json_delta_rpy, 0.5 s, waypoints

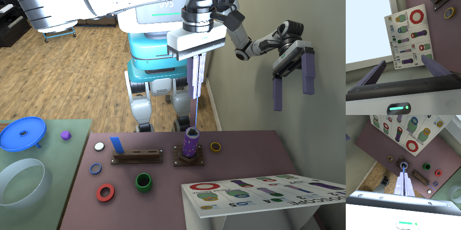R 453 10 1060, 13 4 -99, 32 -95 0, 2. L 505 307 1020, 84 -38 -39, -38 11 -92, 128. Base. Camera 786 -145 1386, -62 18 -76, 24 97 3

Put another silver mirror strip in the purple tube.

{"right": {"position": {"x": 10.1, "y": 12.9, "z": -17.3}, "grip": 0.00}}
